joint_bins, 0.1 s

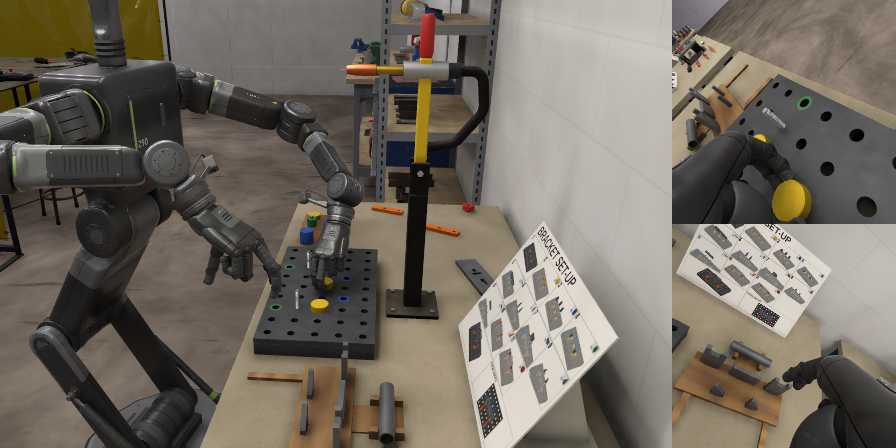R joints 106 79 -109 112 -111 56 -140, 461 -382 222, 0 0 -100, 100 0 0, 96, tips 15 -12 123, 24 105 124, 6 106 125, -10 40 66, -22 39 60. L joints 72 23 -99 70 114 -47 -62, 477 22 19, -1 0 -100, 7 100 0, 33, tips 15 -23 124, 24 -70 125, 7 -71 125, -10 -43 56, -22 -41 51. Torso joints 381. Base. Camera 834 -1127 670, -25 89 -39, 96 28 0

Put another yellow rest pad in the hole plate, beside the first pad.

128 128 128 128 128 128 128 255 128 128 128 128 128 128 128 128 128 128 128 128 128 128 128 128 128 128 127 128 128 127 49 128 128 128 128 128 128 128 128 128 128 128 128 128 128 128 128 128 128 128
